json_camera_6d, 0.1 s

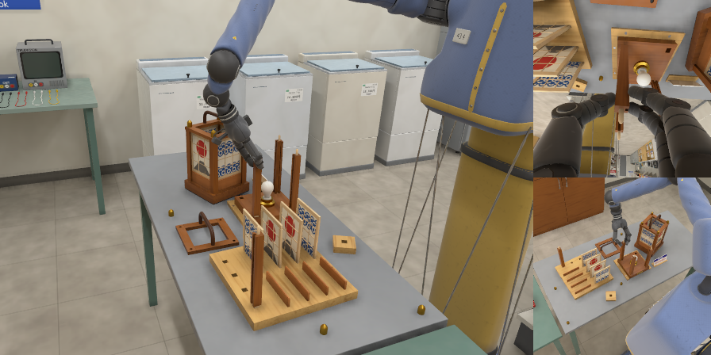R -33 -52 1487, 43 72 55, -39 -40 83, 16, tips 0 -20 176, 15 19 177, -15 18 178. Base. Camera 1620, 4 -91 -42
{"arm": {"position": [-0.033, -0.052, 1.487], "rotation": [-0.814, 0.571, -0.109, -0.392, -0.401, 0.828], "gripper": 0.016, "thumb": [0.000, -0.020, 0.176], "index": [0.015, 0.019, 0.177], "middle": [-0.015, 0.018, 0.178]}, "base": [0.000, 0.000, 0.000]}

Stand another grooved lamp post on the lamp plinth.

{"arm": {"position": [-0.033, -0.047, 1.489], "rotation": [-0.814, 0.570, -0.110, -0.392, -0.400, 0.828], "gripper": 0.002, "thumb": [0.000, -0.007, 0.170], "index": [0.015, 0.009, 0.174], "middle": [-0.015, 0.007, 0.174]}, "base": [0.000, 0.000, 0.000]}
